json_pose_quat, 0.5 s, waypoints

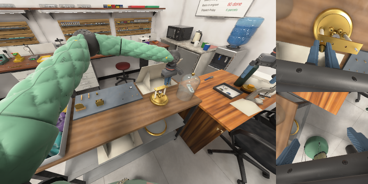R 618 -624 322, 1 0 -100, -40 -91 0, 110. L 760 -188 166, 0 0 -100, -47 88 0, 15. Base. Head 4 41. Camera 147 -2 602, 75 5 -66, 7 -100 -1
{"right": {"position": [0.618, -0.624, 0.322], "rotation": [0.000, -0.978, 0.206, -0.003], "gripper": 0.110}, "left": {"position": [0.760, -0.188, 0.166], "rotation": [0.000, 0.244, -0.970, 0.001], "gripper": 0.015}, "base": [0.000, 0.000, 0.000], "head": [0.068, 0.715]}

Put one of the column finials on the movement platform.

{"right": {"position": [0.617, -0.624, 0.322]}, "left": {"position": [0.760, -0.188, 0.154], "rotation": [-0.001, 0.244, -0.970, 0.001], "gripper": 0.008}}
